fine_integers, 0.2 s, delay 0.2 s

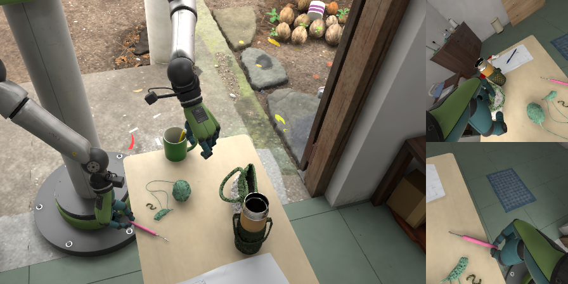R 471 57 10, 13 57 -81, 50 -74 -44, 0, tips 15 38 124, 16 55 125, 7 45 63, -10 43 56, -22 42 51. L 458 285 203, -1 0 -100, -99 -14 1, 22, tips 17 -21 107, 17 -73 108, 6 -43 74, -9 -40 66, -22 -39 60. Camera 1083 -15 1002, -59 33 -74, 45 89 4
47146,5679,994,-24813,-6134,-3764,0,1535,3775,12363,1622,5466,12516,650,4508,6278,-1018,4325,5583,-2204,4202,5110,45838,28524,20335,23685,-20536,-85,2200,1685,-2111,10651,1663,-7303,10761,631,-4319,7404,-945,-3994,6586,-2154,-3899,5967

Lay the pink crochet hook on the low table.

47280,5670,749,-24811,-6151,-3781,0,1754,4989,11954,1816,4205,12025,645,4449,6338,-1041,4269,5593,-2130,4122,5090,45841,28527,20331,23686,-20538,-87,2207,1694,-2111,10684,1686,-7287,10772,632,-4320,7414,-946,-3999,6596,-2140,-3892,5964
